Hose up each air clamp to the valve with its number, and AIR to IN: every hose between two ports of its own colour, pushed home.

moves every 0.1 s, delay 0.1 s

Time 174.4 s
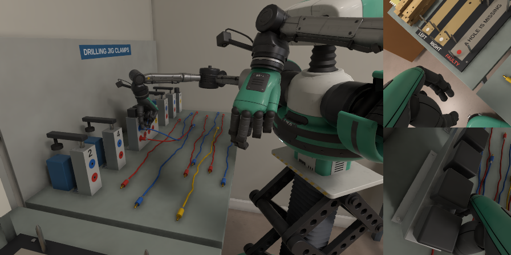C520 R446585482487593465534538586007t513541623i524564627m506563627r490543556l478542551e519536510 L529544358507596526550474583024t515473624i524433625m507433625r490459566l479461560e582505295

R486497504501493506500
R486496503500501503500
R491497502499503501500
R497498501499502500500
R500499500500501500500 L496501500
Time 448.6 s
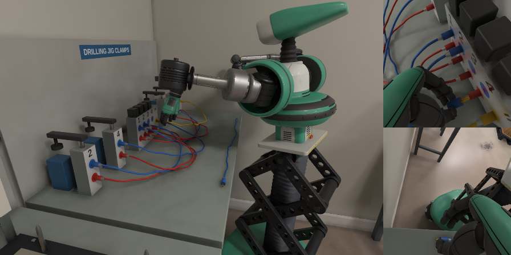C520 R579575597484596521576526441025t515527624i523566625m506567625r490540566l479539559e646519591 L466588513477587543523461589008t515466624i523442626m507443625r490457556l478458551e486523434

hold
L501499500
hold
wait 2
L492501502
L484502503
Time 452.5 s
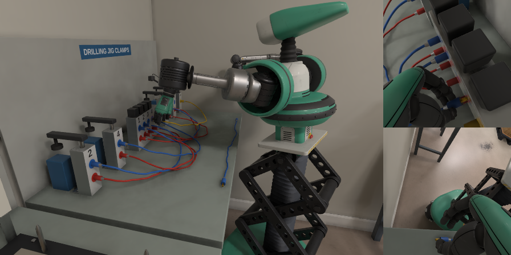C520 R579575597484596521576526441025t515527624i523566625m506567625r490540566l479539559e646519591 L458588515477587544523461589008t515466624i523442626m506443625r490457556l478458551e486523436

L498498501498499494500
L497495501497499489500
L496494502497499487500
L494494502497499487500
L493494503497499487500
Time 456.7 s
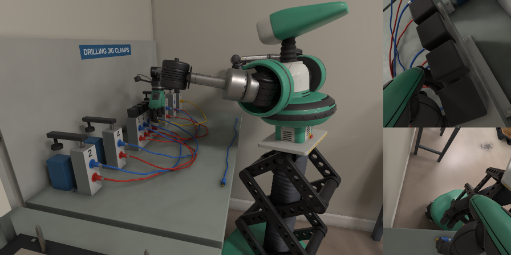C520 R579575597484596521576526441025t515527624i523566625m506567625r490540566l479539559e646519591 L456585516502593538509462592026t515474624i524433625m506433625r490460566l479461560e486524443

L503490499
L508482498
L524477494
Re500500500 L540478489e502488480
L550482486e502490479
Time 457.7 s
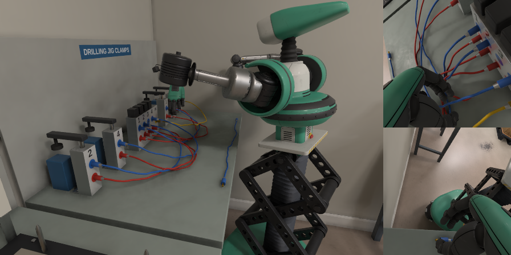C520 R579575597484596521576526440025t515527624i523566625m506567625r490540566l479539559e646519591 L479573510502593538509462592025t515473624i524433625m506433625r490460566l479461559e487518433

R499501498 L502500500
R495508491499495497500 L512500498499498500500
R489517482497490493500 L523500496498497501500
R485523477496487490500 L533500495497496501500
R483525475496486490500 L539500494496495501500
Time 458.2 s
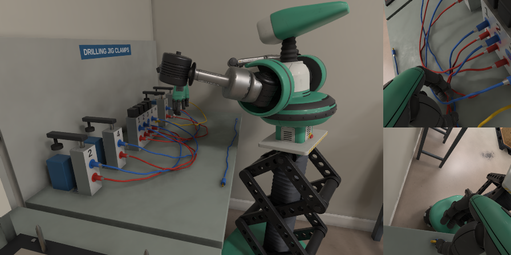C520 R576579592489598518583519447025t515527624i523566625m506567625r490540566l479539559e641519592 L485573509500593536506464593025t515473624i524433625m506433625r490460566l479461559e487518433

R483525473496485490500 L543500493496494502500
R484525473496485490500 L545501492496494502500
R486523476496487491500 L545501492495494501500e502493514
R488519481497489493500e468504496 L543501493495495501500e503491517
R493510489498493496500 L536500494496496501500e503492515
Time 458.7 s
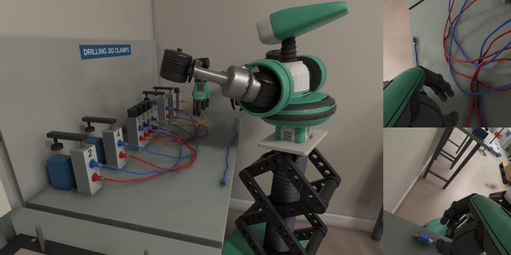C520 R569592579504599510595500469025t515527624i523566625m506567625r490540566l479539559e620521592 L508574506494596529497471596025t515473624i524433625m506433625r490460566l479461559e488516438

L527500496498497500500
L515500498499498500500
R501500500 L506500499
hold
hold
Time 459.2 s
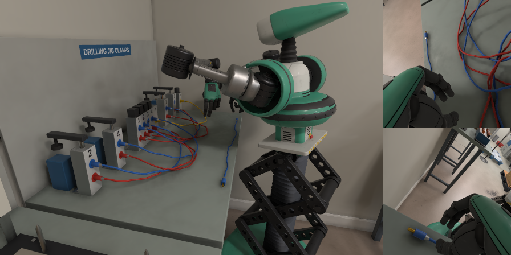C520 R568594577505599509596497474025t515527624i523566625m506567625r490540566l479539559e616521591 L517574504491596526494474596025t515473624i524433625m506433625r490460566l479461559e489513443

hold
hold
R503521509500499501500
R506540517499497501500
R506538514
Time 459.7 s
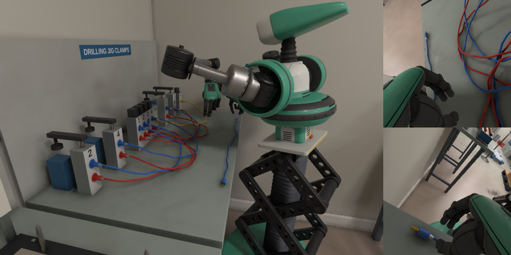C520 R568600579505599509597498474025t515527624i523566625m506567625r490540566l479539559e616523591 L517574504492596526494474596025t515473624i524433625m506433625r490460566l479461559e489513443

R502523506
R500514500
R500510499
hold
hold
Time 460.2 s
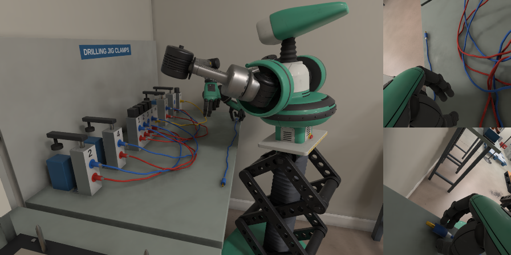C520 R569610582504600509597498476024t515528624i523566625m506567625r490540566l479539559e615529592 L517574504492596526494474596025t515473624i524433625m506433625r490460566l479461559e489513443

Rm500499500
Rt500499500
Rt500502500i500499500m500498500
Rt500504500i500497500m500496500
R500502500
Rt500504500i500496500m500496500
Rt500505500i500496500m500496500
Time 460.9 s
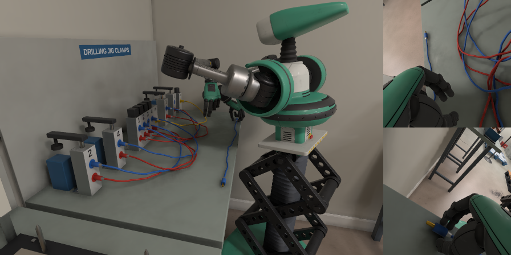C520 R569610582504600509597498476020t515529624i523564625m506563625r490540566l479539559e615529592 L517574504492596526494474596025t515473624i524433625m506433625r490460566l479461559e489513443

Rm500496500
R502503500t500506499i500496500m500496500
Rt500506499i500496500m500496500
Rt500501499i500496500m500498500
Rt501511497i499497499m500497499r500500499
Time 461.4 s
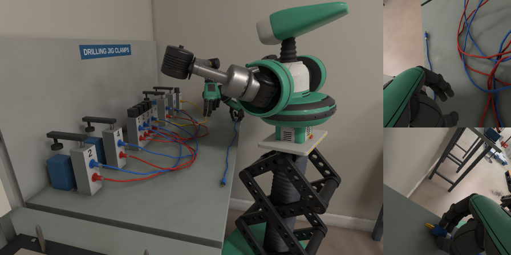C520 R569610582504600509597499476012t515531625i524559625m506558625r490540566l479539559e615529592 L517574504492596526494474596025t515473624i524433625m506433625r490460566l479461559e489513443

Rt502522492i498493496m499493496r500500497l500500498
Rt503530488i498489495m499489494
Rt503527489i498488495r500500497l501500497
Ri498487495r500500497
Rt503526489l501501498
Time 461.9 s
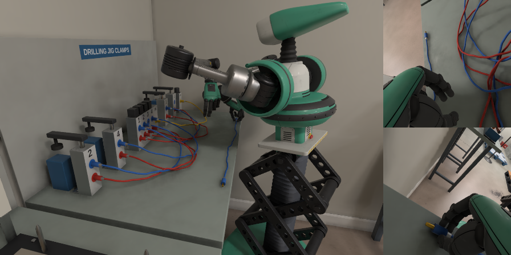C520 R569610582504600509597498476009t515535624i523559625m506557624r490540563l479539557e615529592 L517574504492596526494474596025t515473624i524433625m506433625r490460566l479461559e489513443

Rm499489495r500500497l500500498
hold
Rr500501497l500500498
R501501500
R501498499
R501494499r500501498l500501498
R500486500
R500479501
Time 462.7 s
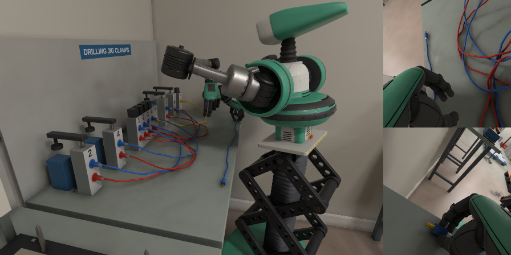C520 R569609582504600508597498476008t515535624i523559625m505557624r490541558l479540553e615528592 L517574505492596526494474596025t515473624i524433625m506433625r490460566l479461559e489513443

R504473506500497501500t503527489m500488494r499501499l500501499
R508471512501494503500
R511475516502489505500e525485501
R511481516502486506500e525486500
R511484516502484507500
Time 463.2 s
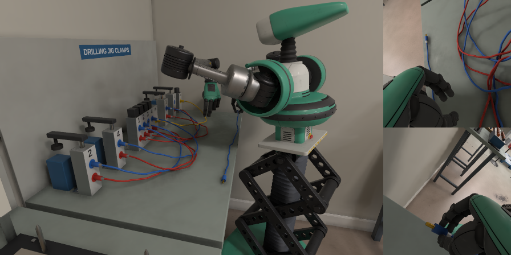C520 R571598585500600510598501482008t515535624i523559625m506557624r490542556l478541551e623522593 L517574504492596526494474596025t515473624i524433625m506433625r490460566l479461559e489513443

R512486516502484508500
R512487517502483508500
R512487517502483508500
R512487517502484508500
R512487517502484507500
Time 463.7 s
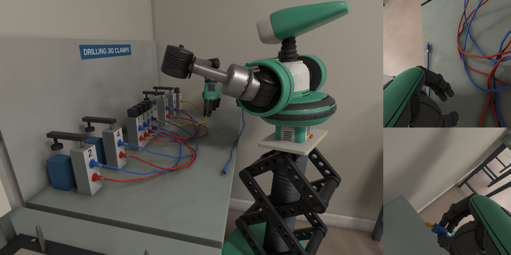C520 R576589595481598510597517515008t515535624i523559625m506557624r490542556l478542551e640520593 L517574505492596526494474596025t515473624i524433625m506433625r490460566l479461559e489513443

R511486518502484507500
R511486518503484508500
R512487518503484508500
R512488517502483508500
R512487518502483508500
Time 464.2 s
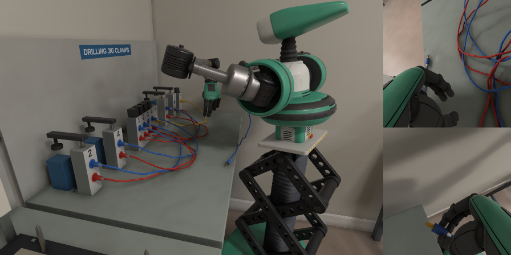C520 R581582605465594506585529543008t515535624i523559625m506558624r490542556l478542551e660524589 L517574505492596526494474596025t515473624i524433625m506433625r490460566l479461559e489513443

R512487518502484508500
R511487518502484508500
R510488517502485507500
R507492511501490505500
hold
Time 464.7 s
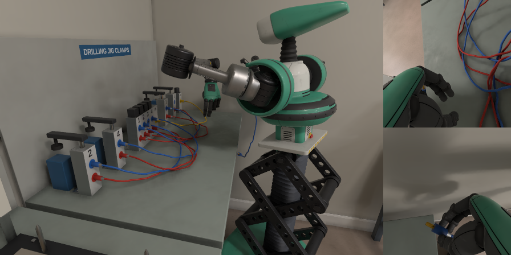C520 R586575614452588496564538566008t515535624i523559625m506558624r490542556l478542551e676533581 L517574505492596526494474596025t515473624i524433625m506433625r490460566l479461559e489513443

hold
hold
B501500503
B502500514
B504501529
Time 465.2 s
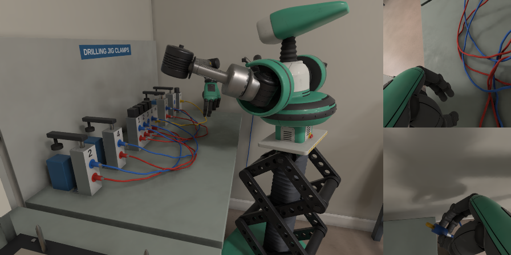C520 R586574615451587494561539569008t514535624i523559625m506558625r490542556l478542551e677535580 L517574504492596526494474596025t515473624i524433625m506433625r490460566l479461559e489513443

B506501544
B508501556
B509502566
B510502572
B510502575
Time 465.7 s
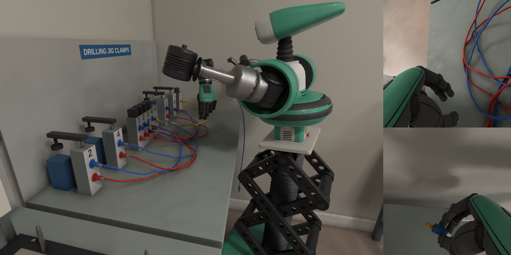C520 R560575612452587486549539578008t515535624i523559625m506558625r490542556l478542551e655535592 L510574491487596524478474594025t515473624i524433625m506433625r490460566l479461559e492513426

B510502573
B510502569
B509501560
B507501550
B505501536
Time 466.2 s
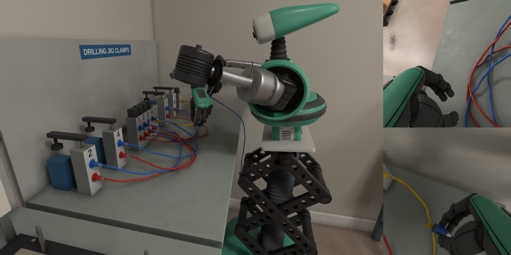C520 R522574598458587474528539588008t515535624i523559625m506558625r490542556l478542551e618534604 L504574469482596520455474585025t515473624i524433625m506433625r490460566l479461559e503513401

B503501521
hold
hold
hold
hold
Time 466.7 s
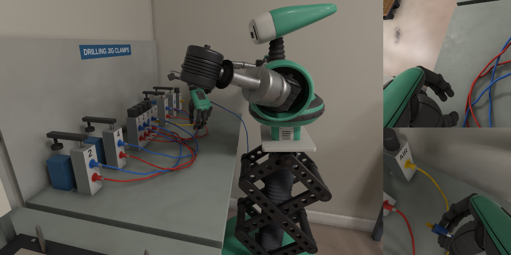C520 R512574593460587471521539589008t515535624i523559625m506558625r490542556l478542551e608534605 L503574463481596519449474582025t515473624i524433625m506433625r490460566l479461559e507513395

hold
hold
R483513507
R466525514500501500500
R456528517
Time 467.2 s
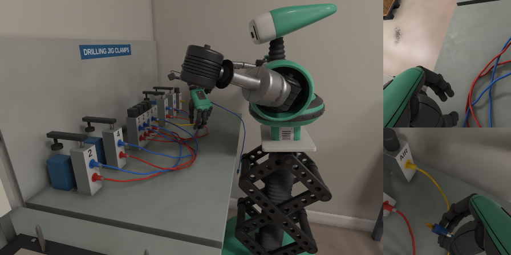C520 R510576594459587471521539589008t515535624i523559625m506558625r490542556l478542551e606533605 L503574463480596519449474582025t515473624i524433625m506433625r490460566l479461559e507513395

R454524516501501500500
R460517512
R470510508
R484504504
hold
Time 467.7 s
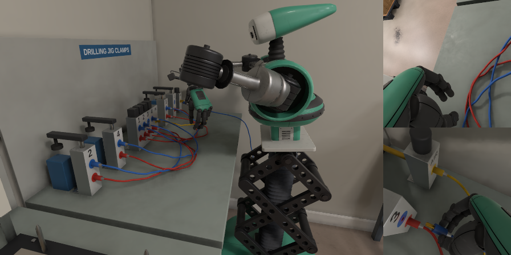C520 R489587600460587472523539589008t515535624i523559625m506558625r490542556l478542551e587527605 L503574463481596519449474582025t515473624i524433625m506433625r490460566l479461559e507513395

hold
hold
hold
hold
hold
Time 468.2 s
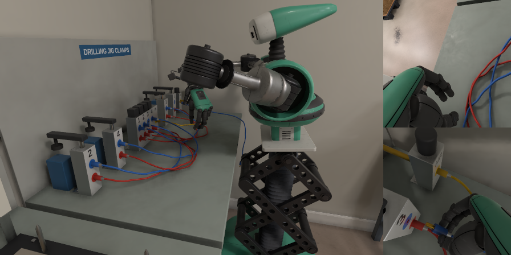C520 R488588601459587472522539589008t515535624i523559625m506558625r490542556l478542551e585527605 L503574463480596519449474582025t515473624i524433625m506433625r490460566l479461559e507513395

hold
hold
R491501499e491495498
R483503498e482493496
R482503499e482495497
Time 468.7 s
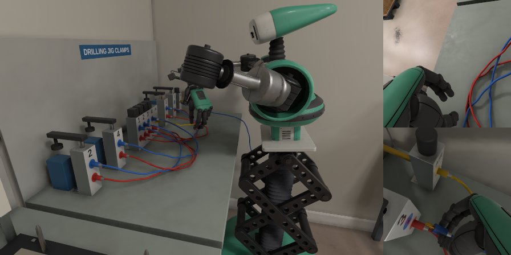C520 R487588600459587472522539589008t515535624i523559625m506558625r490542556l478542551e584526604 L503574463480596519449474582025t515473624i524433625m506433625r490460566l479461559e507513395

R487502501e487498497
R491500503e492499498
R494499502e494498498
R496499501
R497499501
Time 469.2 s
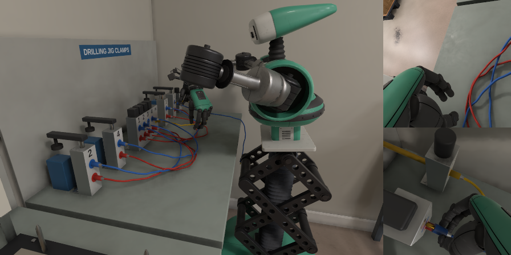C520 R480589601460587472522539589008t514535624i523559625m506558625r490542556l478542551e577525603 L503574463481596519449474582025t515473624i524433625m506433625r490460566l479461559e507513395

R498500501
hold
hold
hold
R498498501499499495500
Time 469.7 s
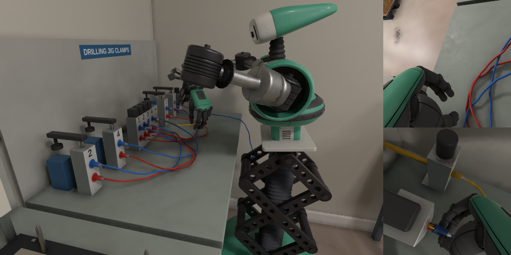C520 R479589601459587472522539589008t514535624i523559625m506558625r490542556l478542551e577524602 L503574463480596519449474582025t515473624i524433625m506433625r490460566l479461559e507513395

R497496502497498489500
R495495502496498486500
R494494502496498486500
R492494502496497487500
R492494501496497488500
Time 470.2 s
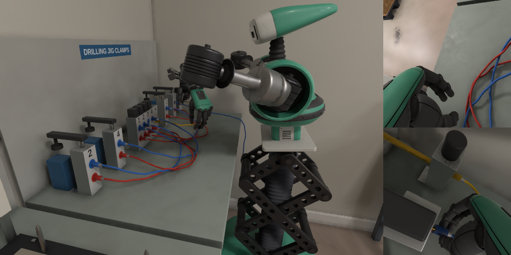C520 R479587602476592468527538588008t512535623i523559625m506559625r490542556l478542551e568522599 L503574463480596519449474582025t515473624i524433625m506433625r490460566l479461559e507513395

R493495500498498492500
hold
hold
R496499500500500501500
Rt506529487i498485495m499485493r500501500
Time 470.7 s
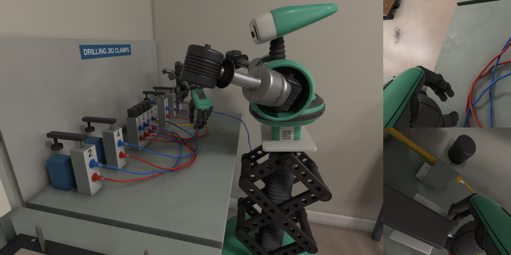C520 R478586602489593464530537588008t512536623i523559625m506559625r490542556l478542551e561522595 L503574463480596519449474582025t515473624i524433625m506433625r490460566l479461559e507513395

R492498498500503500500t507535483i497482493m499482491
R488496496500507499500t507535482m499481490
R485495495499509499500t508536482i497481492
R484495494499509499500
R481493494499505502500
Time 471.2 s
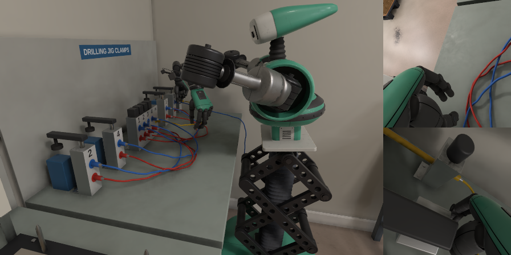C520 R477586601488593465538537585008t513537623i524560626m509559625r490543556l478542551e557522593 L503574463480596519449474582025t515473624i524433625m506433625r490460566l479461559e507513395

R481494495500500503500
R482494496501493506500
R483495498502487508500
R496501499500503498500 B500500500
hold
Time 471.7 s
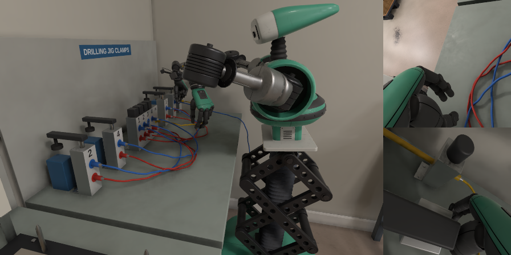C520 R476585601488593465536537586007t514539623i526561626m509561626r490543556l478542551e556522592 L504574463480596519449474582025t515473624i524433625m506433625r490460566l479461559e507513395

Rt505534481i494478490m495477489
hold
hold
R495500498
Rt506532484i493481492m496479490
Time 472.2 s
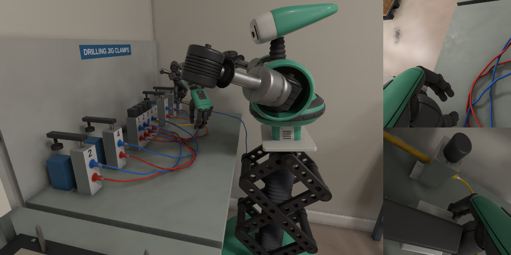C520 R476585601489593465544536582007t514538623i527560626m509561626r490543556l478542551e554522591 L504574463480596519449474582025t515473624i524433625m506433625r490460566l479461559e507513395

Rt504518492i495489495m497488494r500499502l500499501
R496500498500499501500t503498500i497501499m499501499r500498507l501498506
Rt504489501i500506500m502505499r500498508l501497506
Rt504488501i499507500m501506499l501499506
Ri499505500m501505500r500499503
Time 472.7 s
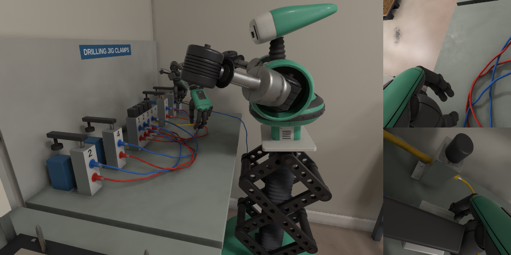C520 R475586601489593465543536583011t512536623i524562625m506562626r490541561l478540554e554522591 L503574463480596519449474582025t515473624i524433625m506433625r490460566l479461559e507513395

Rt500496501i499502500m501503500r500500502l500500502
R500500500
Ri500499500m500499500r500500501l500500501
hold
R502496500t500501500m499498500
